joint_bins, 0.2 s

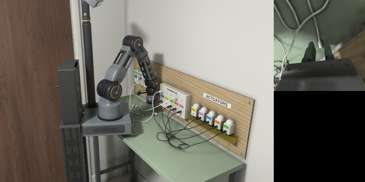R joints -40 32 123 -4 24 68, 352 235 50, 3 -2 -100, 41 91 0, 27. Torso joints 576. Base. Camera 69 -1516 837, 9 93 -35, 99 -10 0

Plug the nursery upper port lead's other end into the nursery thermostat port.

128 141 124 126 119 133 72 128 128 128 128
